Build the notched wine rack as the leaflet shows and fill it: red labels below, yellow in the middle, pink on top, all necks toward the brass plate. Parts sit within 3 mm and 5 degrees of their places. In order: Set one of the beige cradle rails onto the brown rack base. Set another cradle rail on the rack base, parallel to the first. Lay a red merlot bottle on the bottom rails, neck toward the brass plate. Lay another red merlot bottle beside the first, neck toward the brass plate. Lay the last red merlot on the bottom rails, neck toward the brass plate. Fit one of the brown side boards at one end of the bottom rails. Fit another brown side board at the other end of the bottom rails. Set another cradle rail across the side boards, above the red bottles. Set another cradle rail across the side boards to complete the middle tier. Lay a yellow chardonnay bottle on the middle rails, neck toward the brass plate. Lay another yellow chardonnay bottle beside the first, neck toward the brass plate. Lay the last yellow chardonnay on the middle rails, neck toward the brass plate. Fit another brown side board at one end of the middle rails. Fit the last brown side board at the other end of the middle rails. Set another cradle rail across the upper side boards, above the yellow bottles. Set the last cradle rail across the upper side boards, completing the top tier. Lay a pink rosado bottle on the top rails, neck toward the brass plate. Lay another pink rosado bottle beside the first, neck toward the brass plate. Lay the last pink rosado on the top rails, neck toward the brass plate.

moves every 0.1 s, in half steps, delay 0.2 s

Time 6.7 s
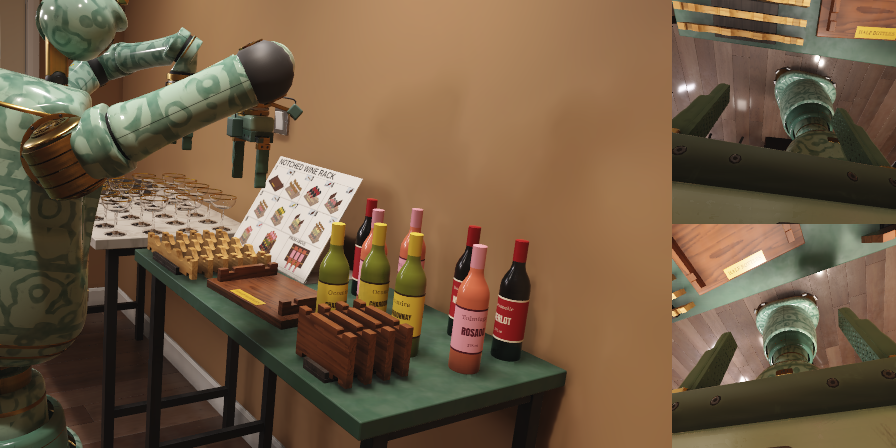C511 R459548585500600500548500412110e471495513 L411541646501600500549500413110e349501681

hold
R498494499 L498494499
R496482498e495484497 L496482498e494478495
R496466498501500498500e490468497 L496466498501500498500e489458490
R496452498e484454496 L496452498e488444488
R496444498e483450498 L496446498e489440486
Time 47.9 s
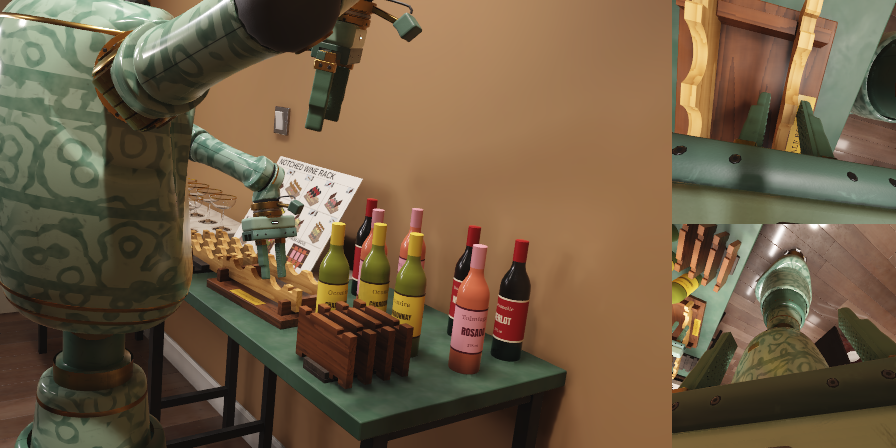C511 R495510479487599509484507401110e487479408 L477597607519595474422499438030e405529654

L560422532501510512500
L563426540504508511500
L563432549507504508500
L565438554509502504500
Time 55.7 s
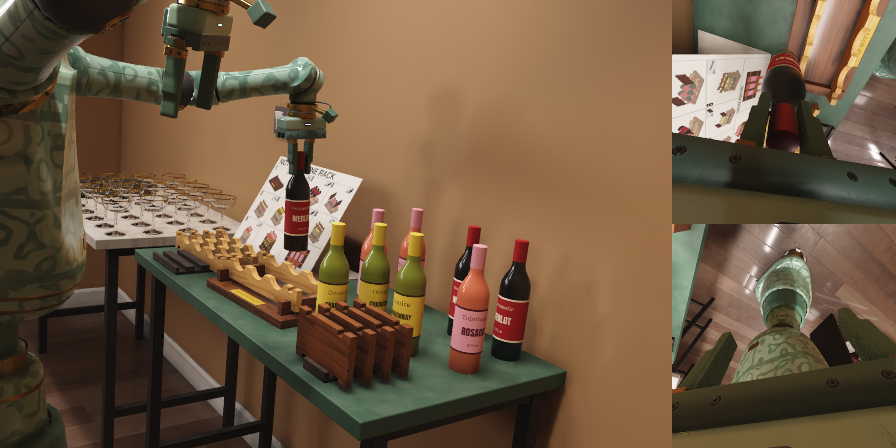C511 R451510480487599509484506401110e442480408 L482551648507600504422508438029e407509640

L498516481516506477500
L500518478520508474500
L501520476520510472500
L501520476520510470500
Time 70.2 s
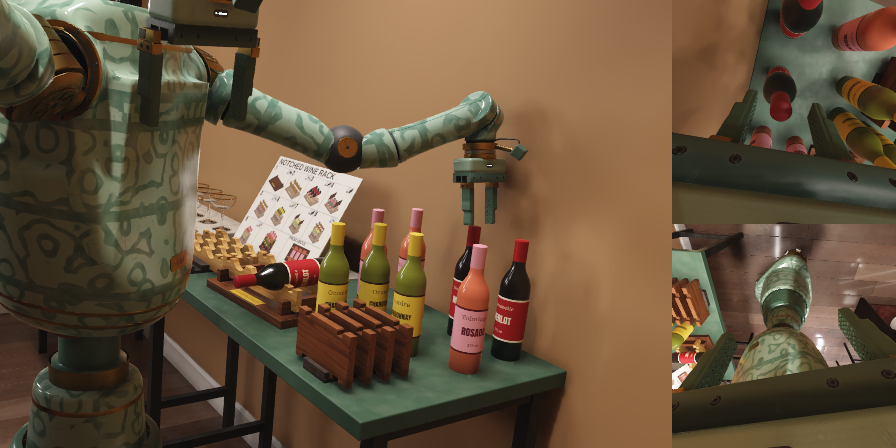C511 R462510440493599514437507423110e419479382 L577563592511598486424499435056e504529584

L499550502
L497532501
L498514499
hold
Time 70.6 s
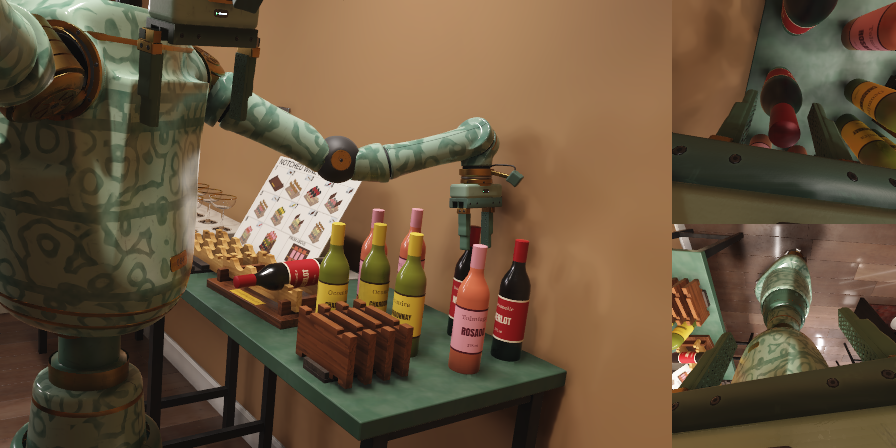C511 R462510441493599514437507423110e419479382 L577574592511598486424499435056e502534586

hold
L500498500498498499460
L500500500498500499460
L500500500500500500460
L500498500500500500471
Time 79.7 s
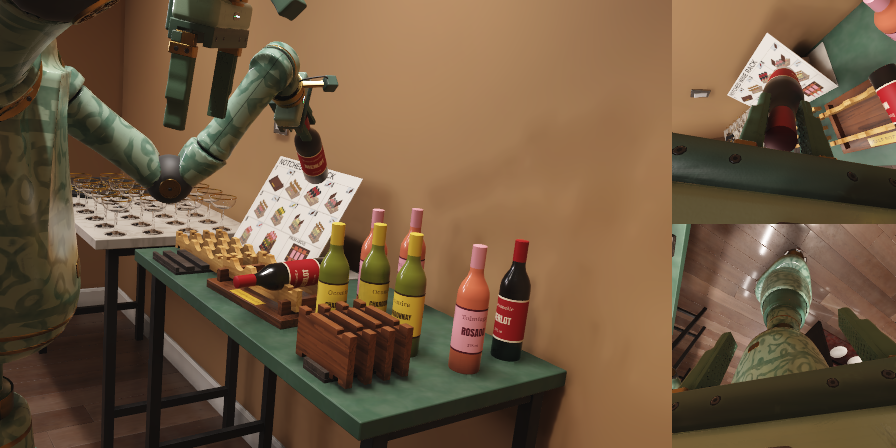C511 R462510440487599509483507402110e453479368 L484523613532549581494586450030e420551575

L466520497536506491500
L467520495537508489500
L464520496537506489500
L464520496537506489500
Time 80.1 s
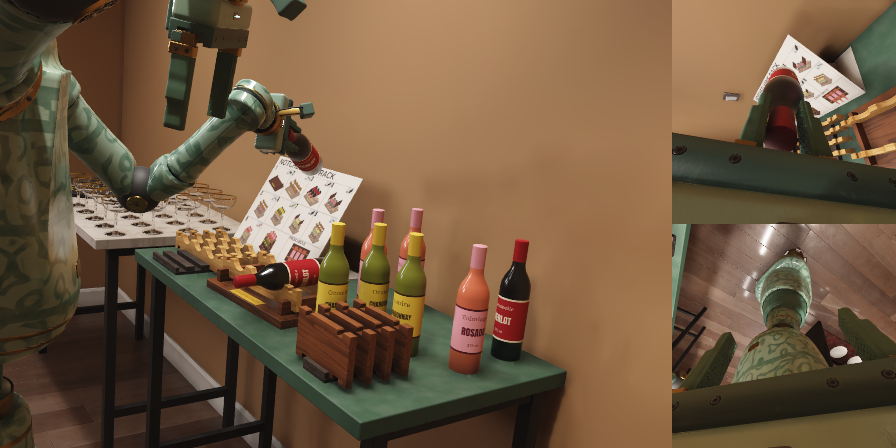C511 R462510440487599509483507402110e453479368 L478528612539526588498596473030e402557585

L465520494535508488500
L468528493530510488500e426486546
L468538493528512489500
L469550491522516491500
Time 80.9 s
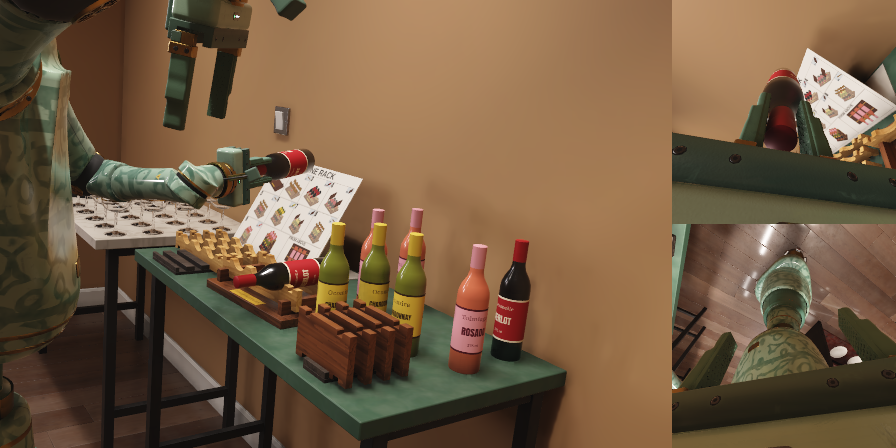C511 R462510440487599509483507402110e453479368 L466547609559491580510599504030e371552602

L472596488503530504500e459472520
L474598489503530504500e469478514
L477596488501528503500e478490505
L480584490501522503500e485498499
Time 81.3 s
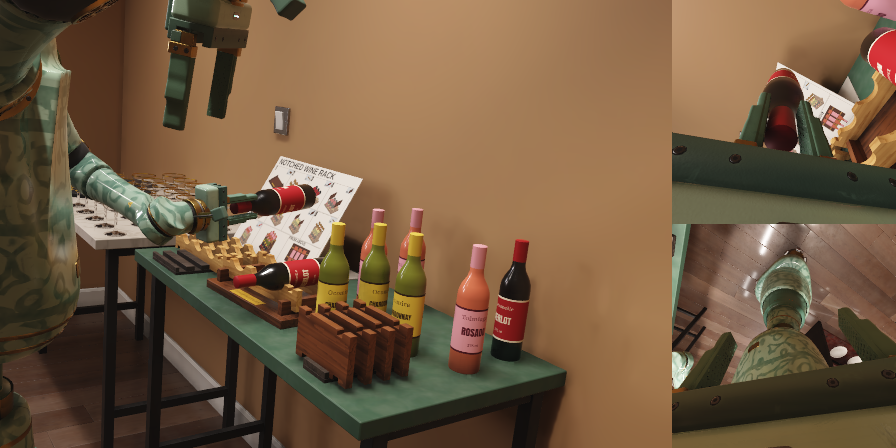C511 R462510440487599509483507402110e453479368 L461568606576493565507600502030e361546606

L482572491501518503500e491504496
L486554493504514500500e496508494
L489542495504510500500
L495526497504506497500
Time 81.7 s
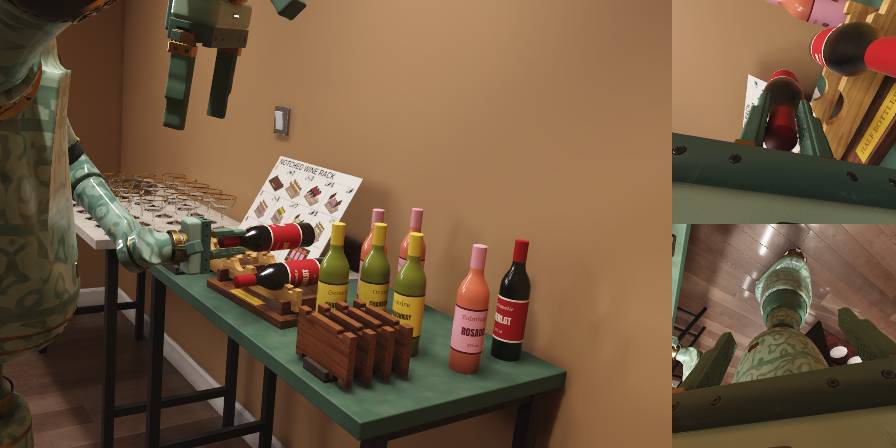C511 R462510440487599509483506402110e453479368 L457585604585497553504600499030e359546606

L496514498
hold
hold
hold
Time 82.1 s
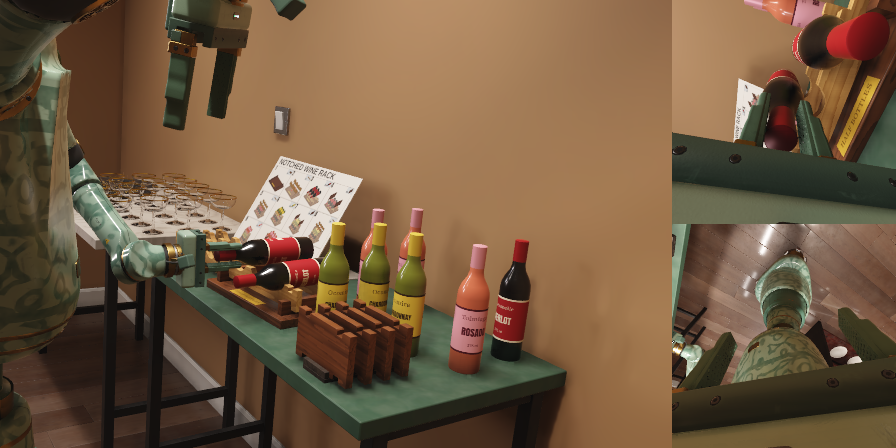C511 R462510440487599509483506402110e453479368 L456590604586498550503600499030e359547605

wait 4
L500496500
L503500499
L504506500
L504510500504502497500
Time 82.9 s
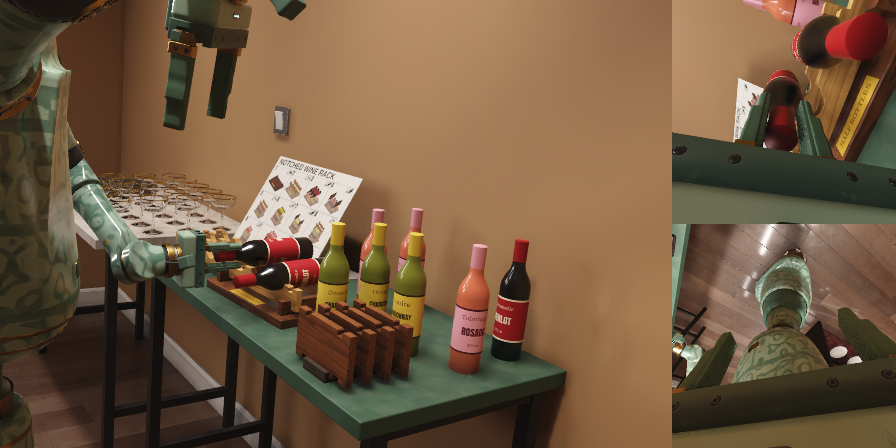C511 R462510440487599509483506402110e453479368 L457590604586498550503600499030e359547605

L504512502
L502512501
L500512500
L499510497
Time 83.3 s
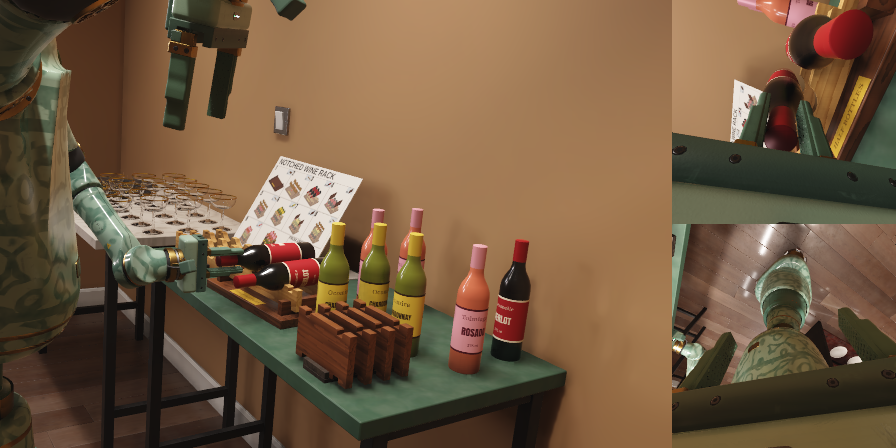C511 R462510440487599509483506402110e453479368 L458593604587498549503600499030e360549604

L498510499
L498508499504500493500
L498506499
L499502497
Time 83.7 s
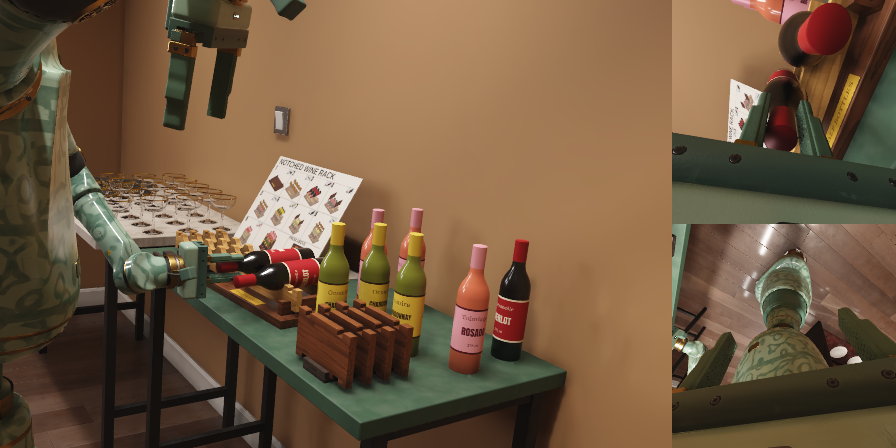C511 R462510440487599509483506402110e453479368 L458596604587498550503600499030e361551602

hold
hold
hold
L501498498500502500530
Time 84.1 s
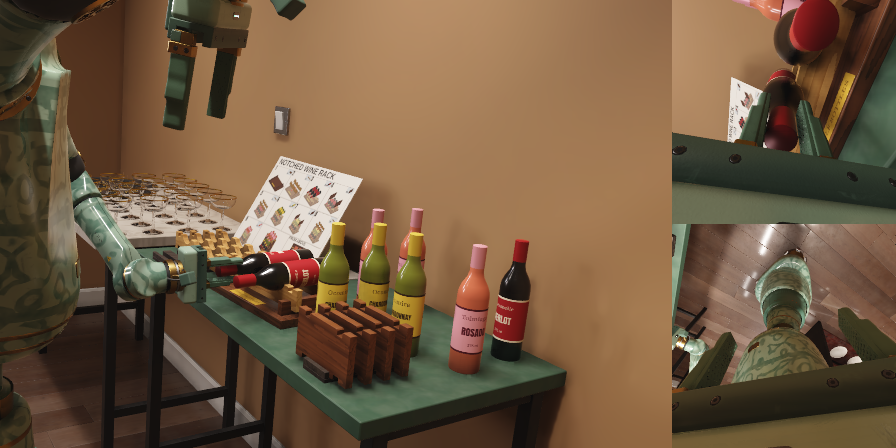C511 R462510440487599509483506402110e453479368 L458597604586496550505600500030e361552601

hold
hold
L497502501
L494502499500500500500
L487500494
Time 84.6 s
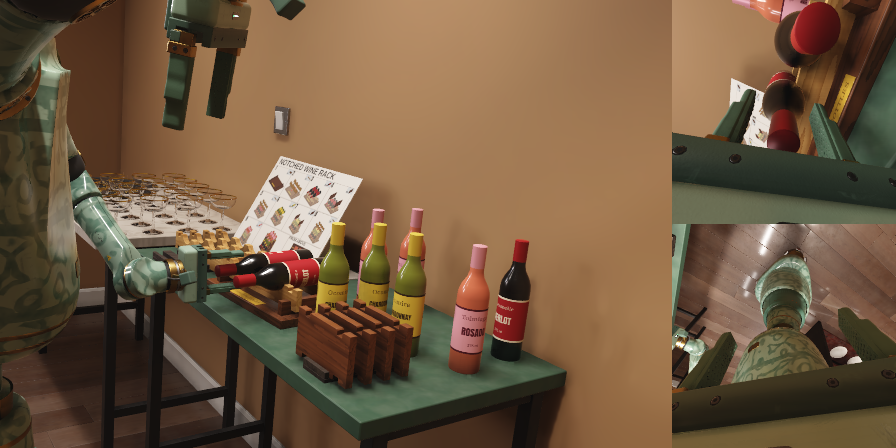C511 R462510440487599509483507402110e453479368 L458597604587496550505600500060e361552602

L478500487
L464500478
L454500471499500502500
L453496463498502504500
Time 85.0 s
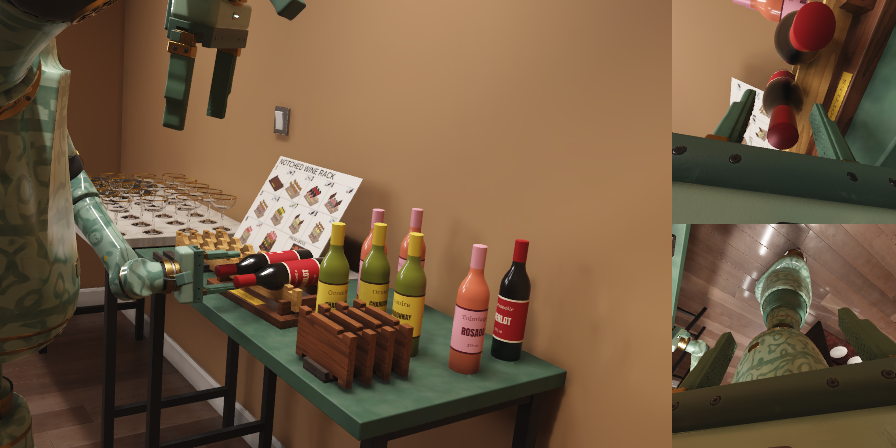C511 R462510440487599509483507402110e453479368 L454598602587496550505600499060e359552601

L468488462496506509500e482480513
L486478464493508514500e493468523
L510468467492512521500
L528462467492514525500
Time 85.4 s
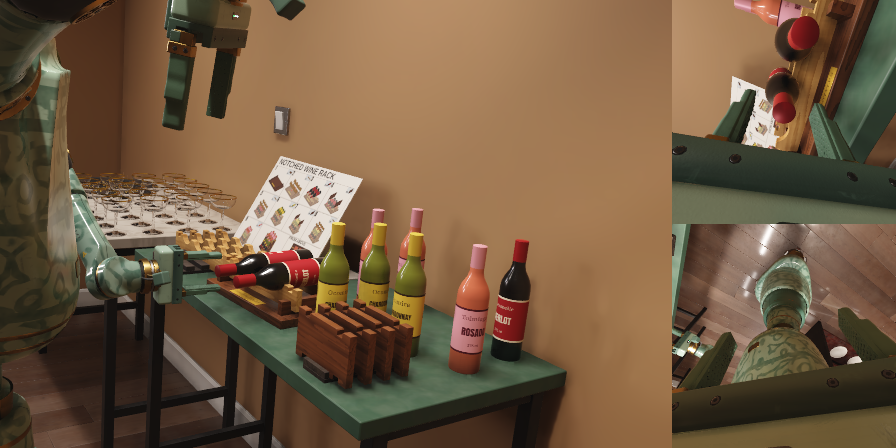C511 R462510440487599509483507402110e453479368 L446596595588502547500600497060e354548604

L537458467490516529500
L539456466489516530500
L538456468491516531497
L538456468492516530500
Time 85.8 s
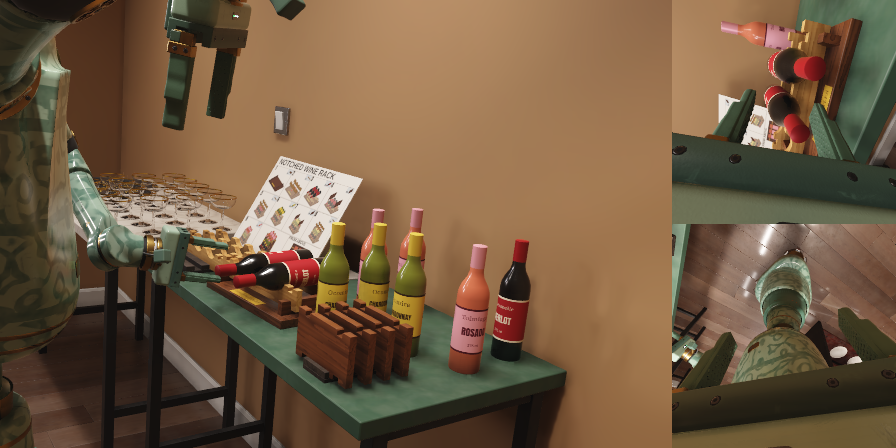C511 R462510440487599509483506402110e453479368 L452588588590521538481598491060e357539610

L536458469493516528500
L531462473495514524500
L521472479496510518500
L513482487498506513500
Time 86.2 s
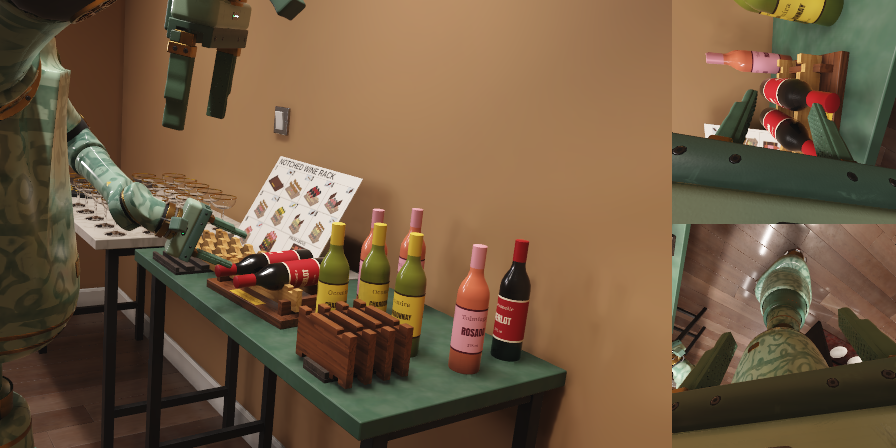C511 R462510440487599509483506402110e453479368 L460579581587541525460591490057e362533614

L506490492498504508500
hold
hold
hold
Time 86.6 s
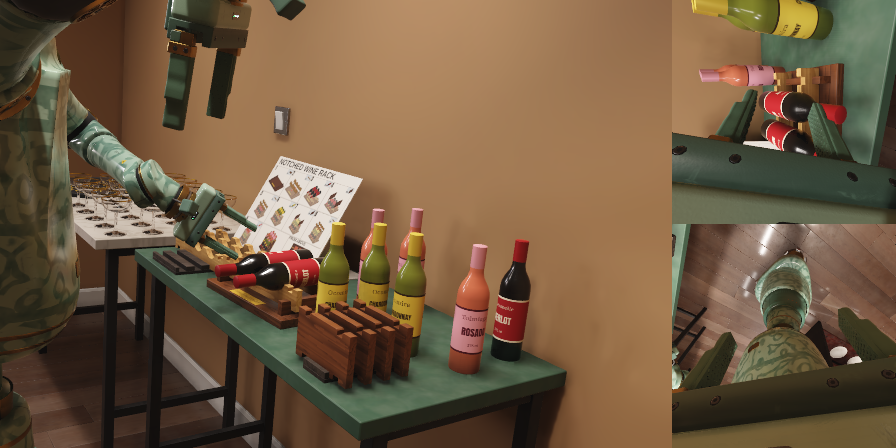C511 R462510440487599509483507402110e453479368 L462576578585549521452587491057e364532614

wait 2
L499502502
hold
L500502500
L500500500
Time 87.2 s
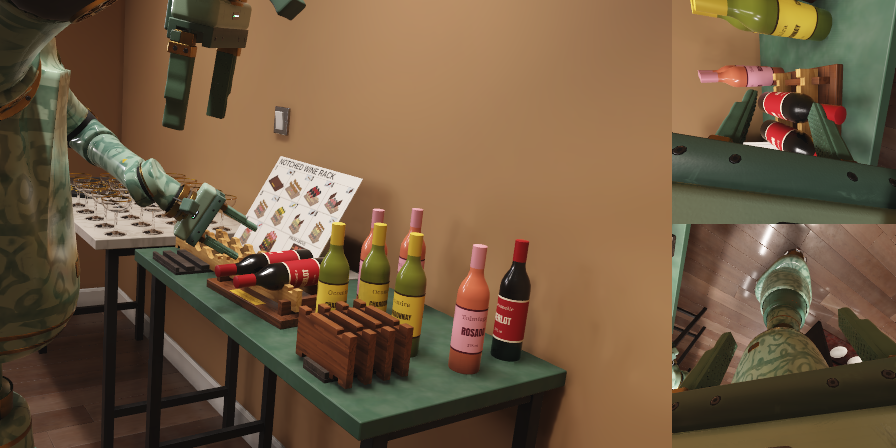C511 R462510440487599509483507402110e453479368 L462576578585549521452587491057e364532614

hold
hold
B502499498
B505497494
B509495490
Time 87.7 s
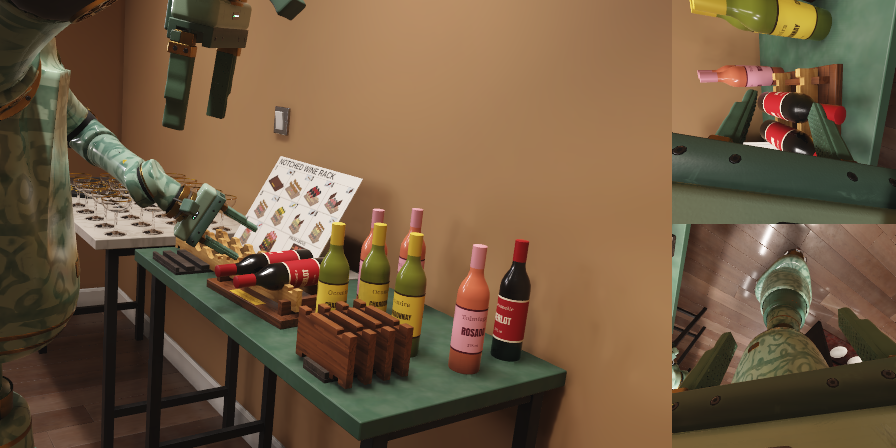C511 R462510440487599509483507402110e453479368 L462576578585549521452587491057e364532614

B512493486
B516491483
B519489479
B522487475
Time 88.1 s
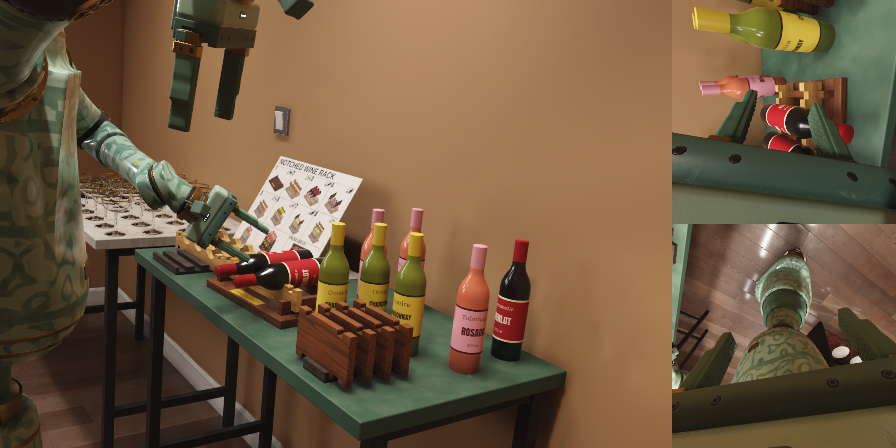C511 R466510435487599509479507402110e454479364 L471576574585549517452587492057e375532613

B524486472
B527484470
B529483468
B531482465
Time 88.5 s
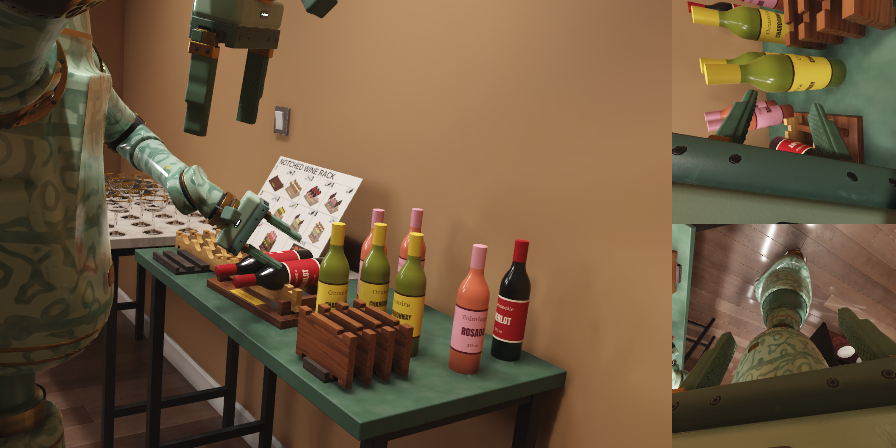C511 R473510426488599510471507404110e456479356 L490576563587549511451587496057e396532611

B532481463
B533480463
B533480463
B533480462
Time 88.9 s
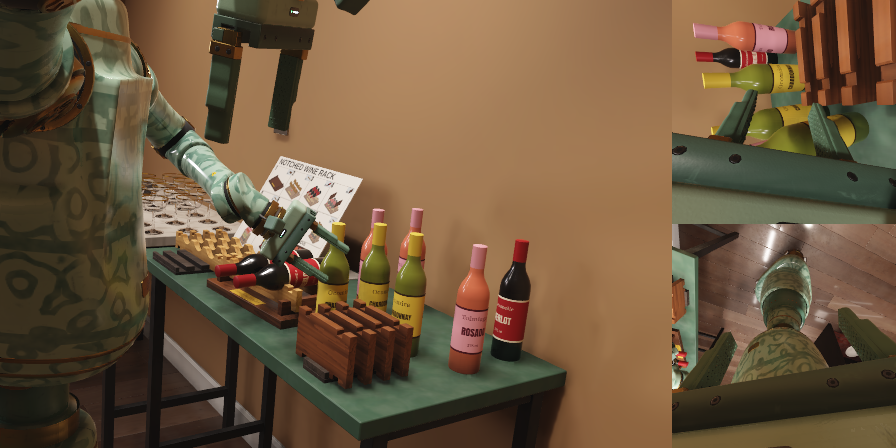C511 R482510413489599512462507408110e457479344 L513576548587549502451587501057e424532604

B533480462
B533481463
B532482465
B530482466
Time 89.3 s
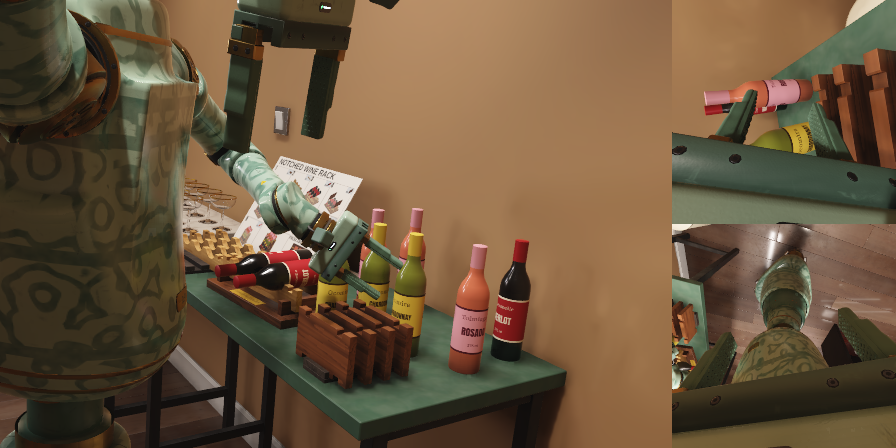C511 R489510397490599513452507413110e457479333 L535576528587549492451587507057e453532594

B528483468
B526485471
B523487474
B520488477
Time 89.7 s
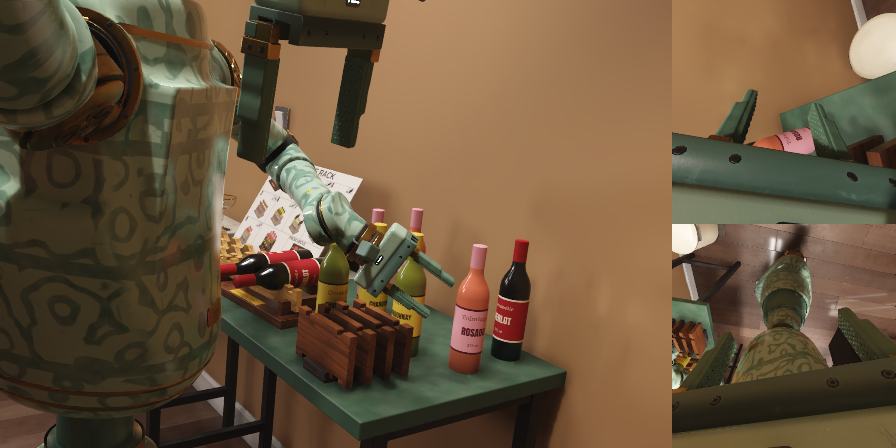C511 R494510384492599514444507418110e457479322 L552576510586549484452587511057e477532584

B517490480
B514492484
B511494488
B507496492
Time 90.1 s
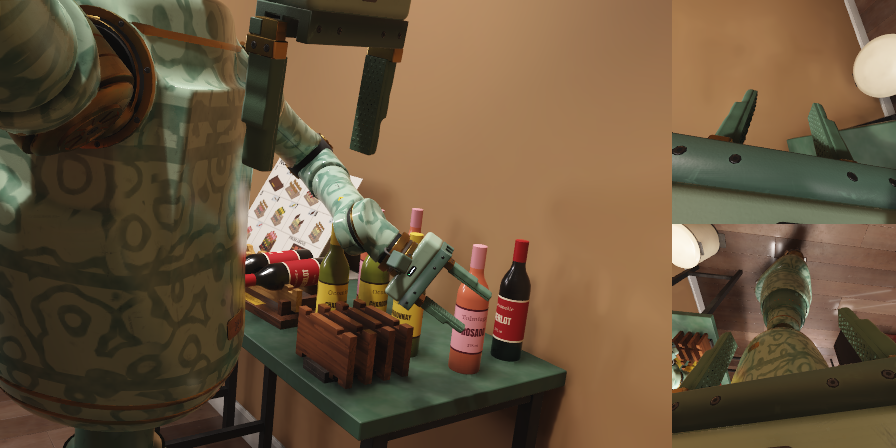C511 R497510375492599514439507421110e455479316 L562576498585549479453587514057e491532576

B503498496
hold
hold
hold
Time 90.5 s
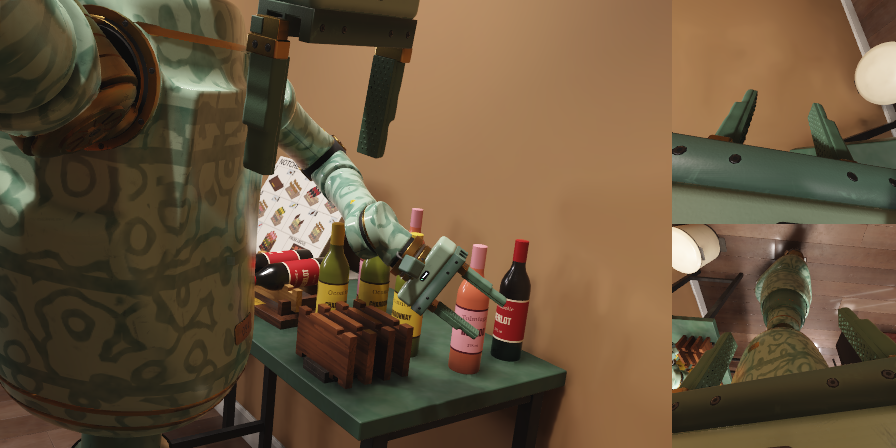C511 R497510373493599514438507422110e455479315 L564576495584549478453587515057e495532573

hold
hold
hold
L505496507501498503500
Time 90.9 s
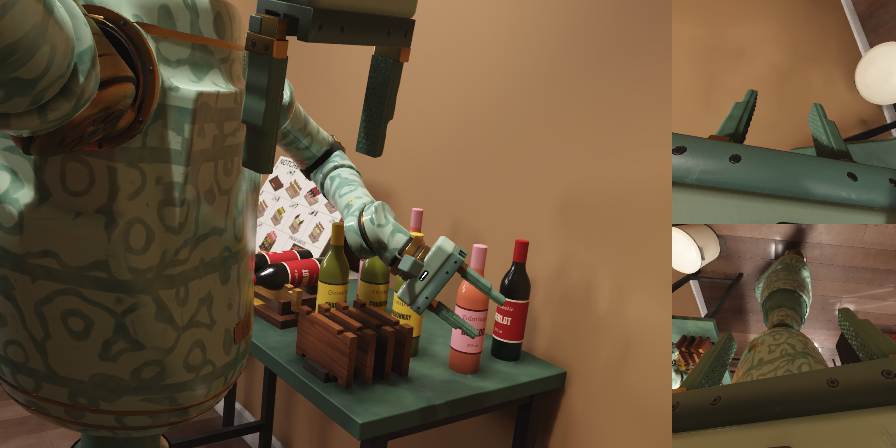C511 R497510373493599514438507422110e455479315 L564576495584549478453587515057e495532573

L514494516504498506500
L530488530505496512500
L543482544508492515500
L556476559512488521500
L565472568514486527500
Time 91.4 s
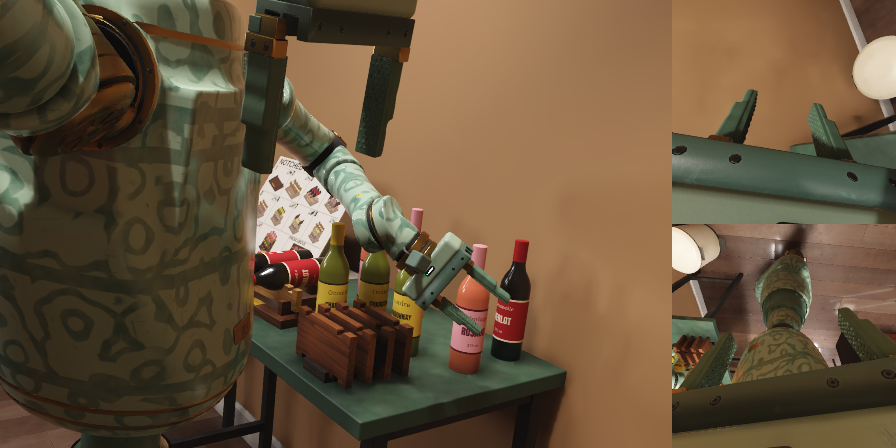C511 R497510373493599514438507422110e455479315 L568575499582554481448584516057e496527575

L569470572513486529500
L568470574512486530500
L567468576512486530500
L566468573512484530500
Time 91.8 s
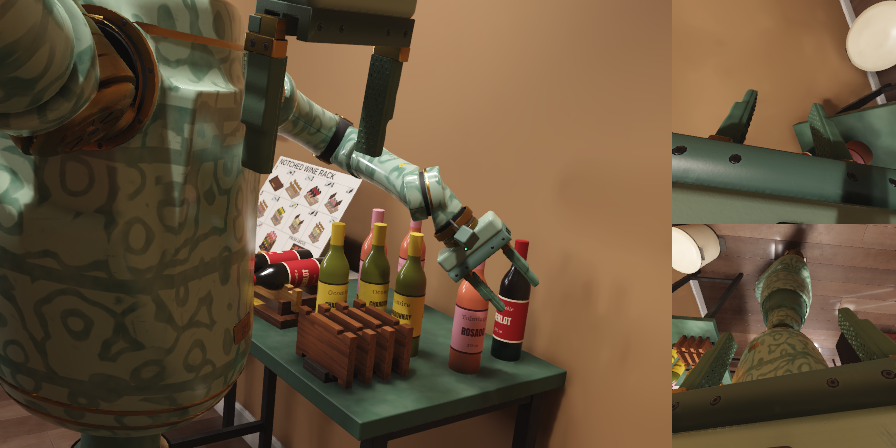C511 R497510373493599514438507422110e455479315 L582569513572570494432571518057e501521574

L565468572510484529500
L560470572509484531500
L545472576509486531500
L528474579506490532500
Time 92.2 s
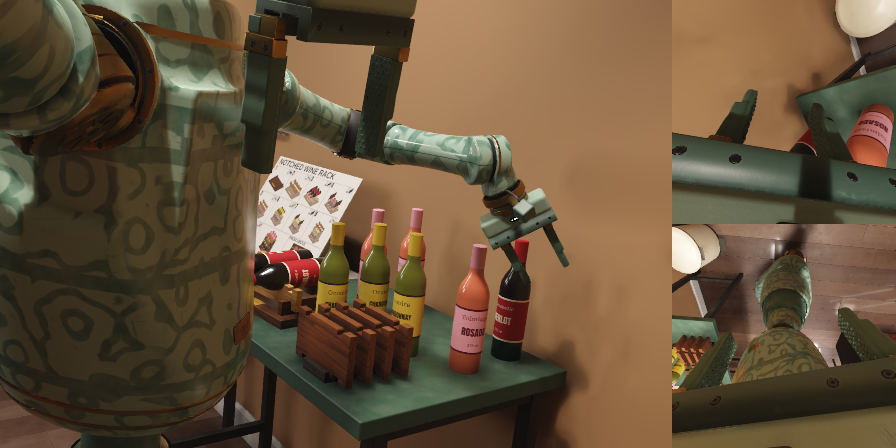C511 R497510373493599514438507422110e455479315 L596563529555583507417553515057e510519569

L507478584504492533500
L491482589503494535500
L479486592503498535500
L473488591504500533500
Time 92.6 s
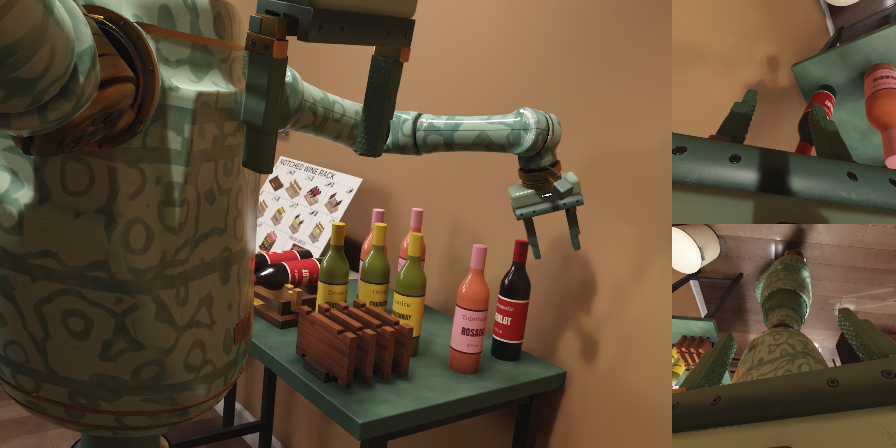C511 R497510373493599514438507422110e455479315 L601558545533594513406531511057e517515565

L473488582503500530500
L476490566503498526500
L484492546502498519500
L490496529502500510500
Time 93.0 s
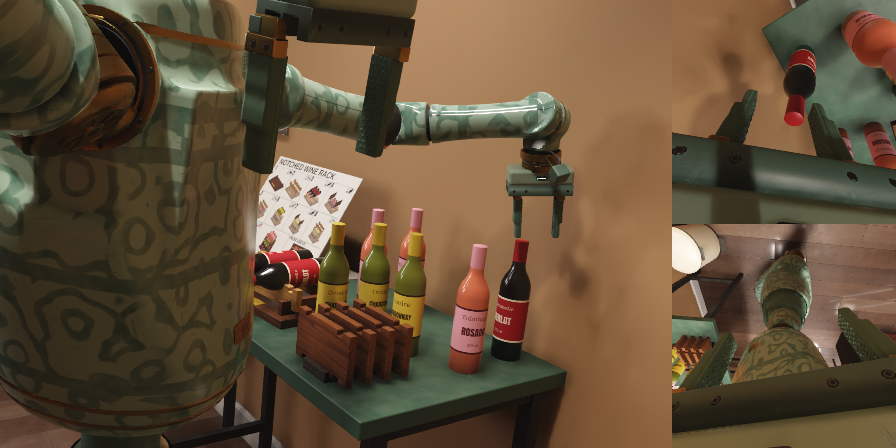C511 R497510373493599514438507422110e455479315 L596556563510598514401509511057e520512563

L496498513502500505500
hold
hold
hold
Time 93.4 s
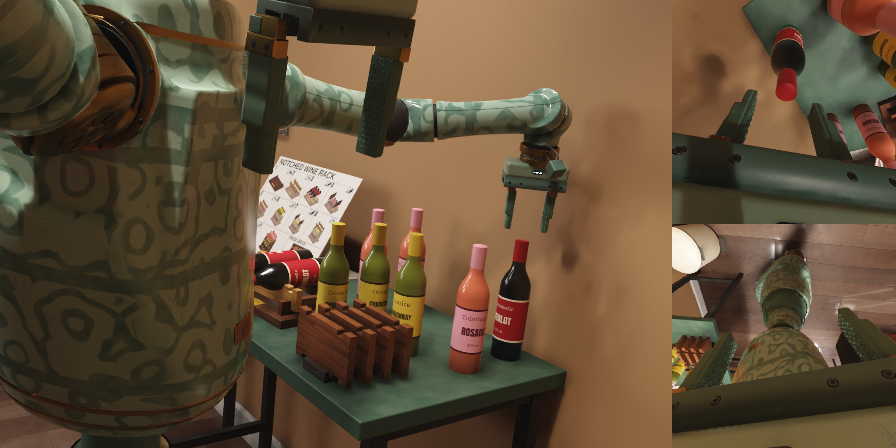C511 R497510373493599514438507422110e455479315 L594555569503599515401501511057e521511561

L497508501
L497520501501500498500
L500540500
L500556500
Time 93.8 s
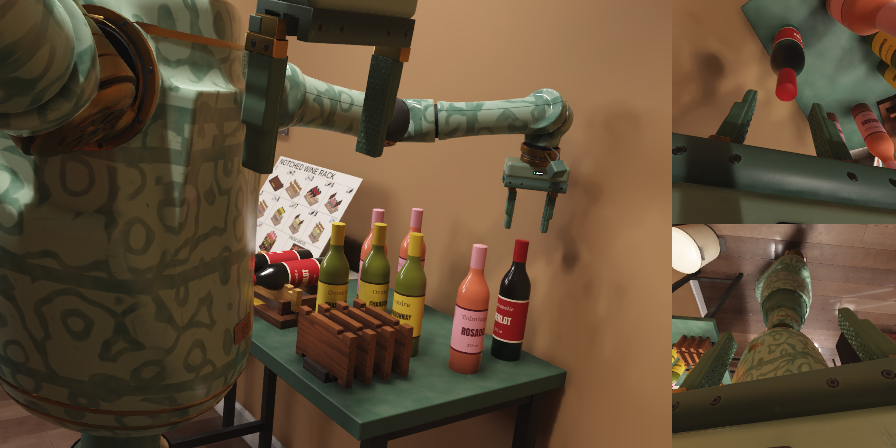C511 R497510373493599514438507422110e455479315 L594557569503599515401501511057e521512562

L499564497
L498562499
L500548500
L499530502
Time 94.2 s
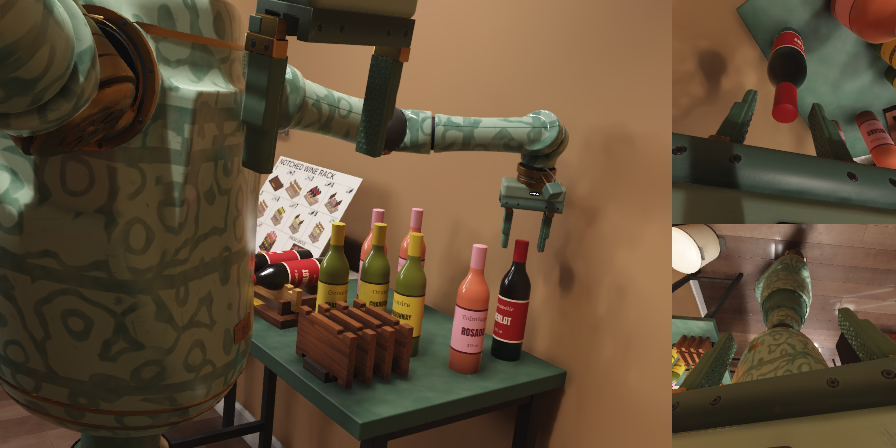C511 R497510373493599514438507422110e455479315 L594568568503599516401501511057e520517561

L500514500
hold
hold
L498498499500498500460
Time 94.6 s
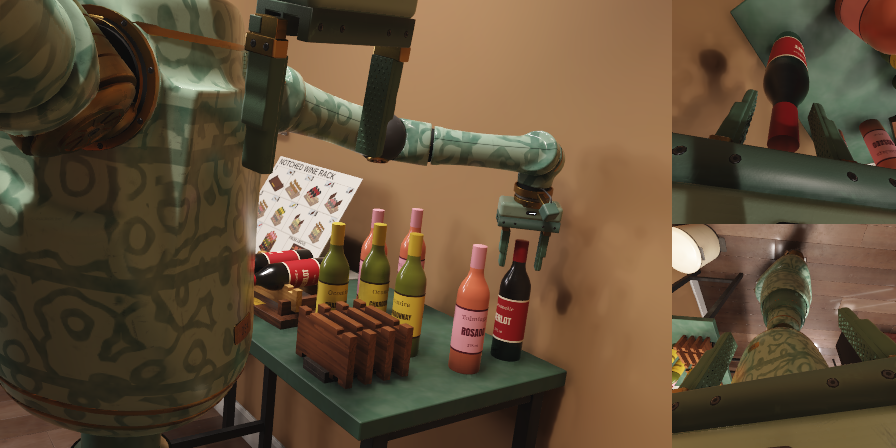C511 R497510373493599514438507422110e455479315 L595574568503599516401502511057e520518560

L498498499500498500460
L500498500500500500460
L499498502500502500471
hold
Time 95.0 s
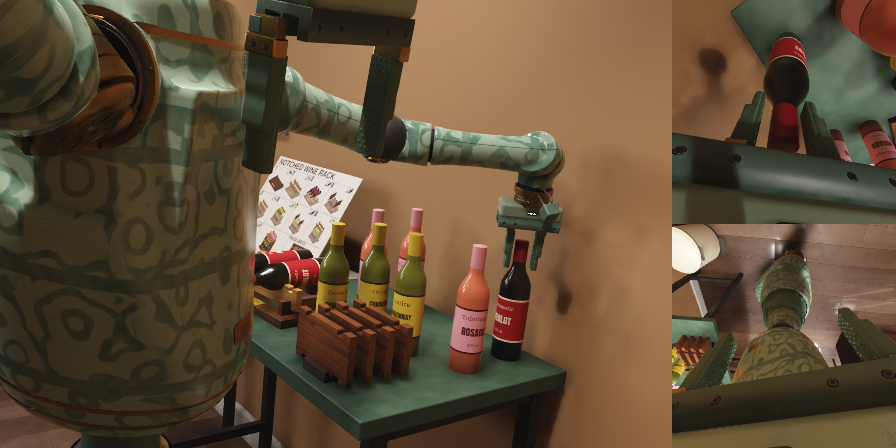C511 R497510373493599514438507422110e455479315 L594574568503599516401502510029e520518560

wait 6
L498498499
hold
L498496499
hold
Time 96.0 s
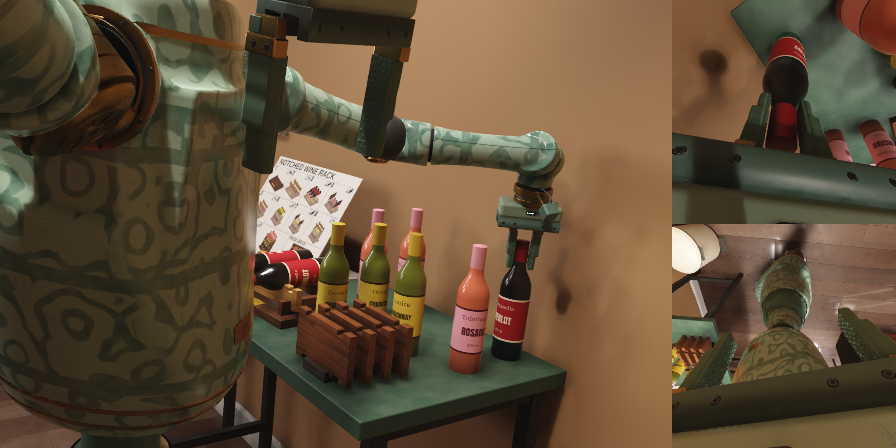C511 R497510373493599514438507422110e455479315 L594574568503599516401502511029e520518561

hold
L498484499
L498468499e499478506
L500438500e501472507
L498412499501498498500e500468509
